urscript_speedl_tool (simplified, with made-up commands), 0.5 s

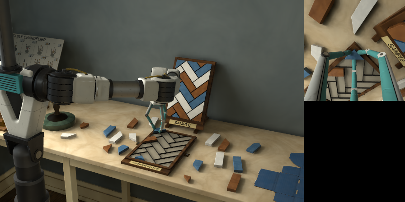R 36 887 1765, 0 100 0, 99 0 -16, 24, tips 0 -17 198, 15 9 198, -18 10 199. Base. Camera 916, 0 38 92, 100 0 0

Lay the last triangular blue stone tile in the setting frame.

speedl(in_tool([0.000, 0.000, -0.001, 0.00, 0.00, 0.00]), a=5)
rq_move(212)
set_thumb([0.002, -0.025, 0.006])
set_index([0.034, 0.014, 0.011])
set_middle([-0.039, 0.019, 0.013])
set_base([0.000, 0.000, 0.000])
